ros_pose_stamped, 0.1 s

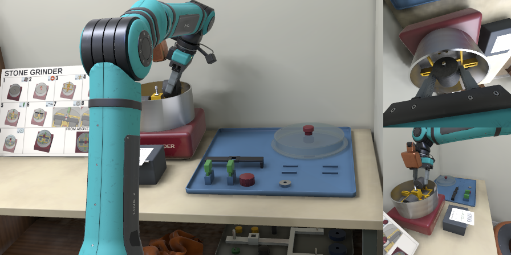R 793 -253 961, 17 42 -89, -93 37 0, 55. Camera -727 -94 1369, 93 -13 -34, -17 -98 -11
pose: {position: {x: 0.7934, y: -0.2529, z: 0.9613}, orientation: {x: -0.545, y: 0.806, z: 0.129, w: 0.192}}
gripper: {position: 0.0555}

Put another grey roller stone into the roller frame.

pose: {position: {x: 0.7939, y: -0.2526, z: 0.9517}, orientation: {x: -0.545, y: 0.806, z: 0.129, w: 0.192}}
gripper: {position: 0.0455}
